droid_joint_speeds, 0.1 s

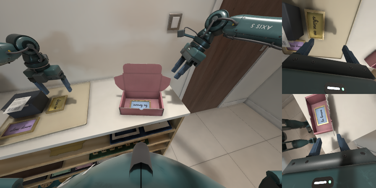R joints 115 44 -109 86 -50 75 -51, 510 -161 196, -1 46 -89, 100 -5 -4, 50. L joints 102 66 -96 89 -86 95 34, 474 408 119, 0 1 -100, 19 -98 -1, 93. Torso joints 350. Base. Head 0 43. Camera 112 0 433, 73 0 -68, 0 -100 0

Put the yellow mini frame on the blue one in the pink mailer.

[0.00, 0.00, 0.00, 0.00, 0.00, 0.00, -0.01, 0.54, -0.08, 0.10, 0.01, -0.44, -0.11, -0.02, -0.26, 0.15, 0.000, 0.000, 0.000, 0.00, 0.00, 0.00]
